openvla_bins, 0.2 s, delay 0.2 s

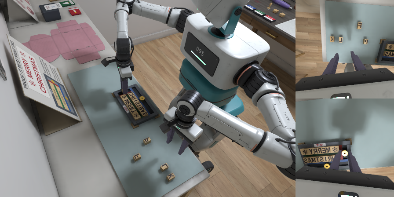R -119 -48 1056, -7 66 75, -30 -73 61, 28. L 106 180 800, -6 65 76, -68 -58 44, 51. Base. Camera 1626, 7 -65 -75

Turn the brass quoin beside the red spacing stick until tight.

128 128 128 133 86 80 41 128 128 128 128 128 128 101 128 128 128
